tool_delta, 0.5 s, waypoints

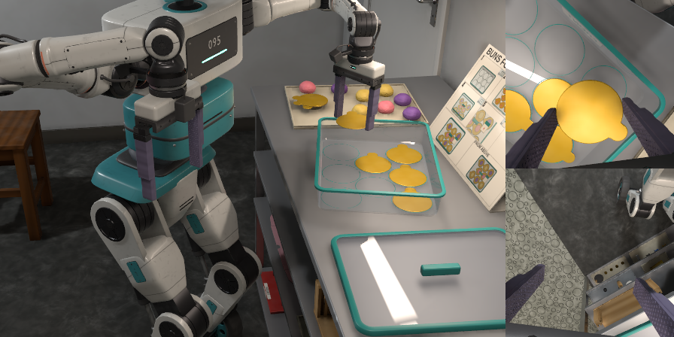R -144 630 1085, 0 100 0, 53 0 85, 128. L 266 786 1650, -2 100 2, -70 -2 72, 93. Base. Camera 901, 0 49 87, 100 0 0

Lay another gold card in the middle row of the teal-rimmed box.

R500500500500500500500 L583355521501499518497 B500500500
